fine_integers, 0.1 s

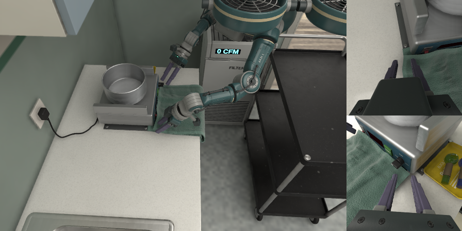R 425 190 948, 51 53 -68, 65 -76 -10, 33. L 430 475 956, 57 -10 -82, -10 -99 5, 32. Camera 338 1072 1796, 4 -62 -79, -100 -5 0
42491,19042,94754,-24461,-8461,-10085,3342,42956,47539,95644,29208,-1246,9174,3215

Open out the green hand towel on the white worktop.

42914,19516,93651,-24447,-8469,-10077,3342,43639,47656,94119,28971,-1208,9013,3215
